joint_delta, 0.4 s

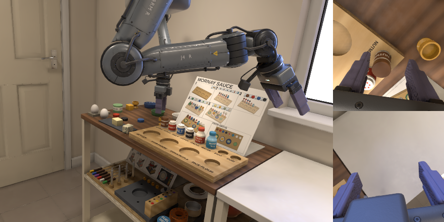R joints -31 4 0 138 2 -69 -4, 373 -262 294, 61 -4 -79, 5 -100 9, 94. L joints 37 71 -115 124 -21 -48 85, 113 303 110, 0 0 -100, 49 87 0, 57. Torso joints 648. Base. Camera -137 -888 453, 22 94 -27, 98 -20 9

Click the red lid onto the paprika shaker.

L434605434485708576231499 B500500500
